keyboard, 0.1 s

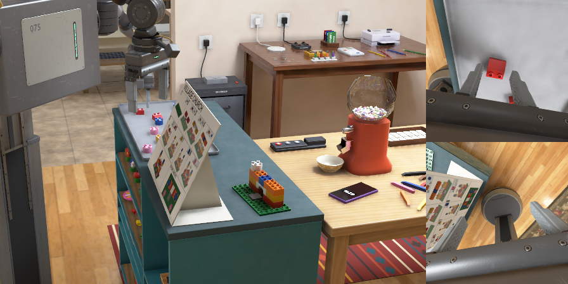R -145 441 1413, 0 100 0, -51 0 -86, 110. L -276 762 2385, 0 100 0, 99 0 10, 47. Base. Camera 803, 1 36 93, 100 -2 0

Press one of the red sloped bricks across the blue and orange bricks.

L> f4
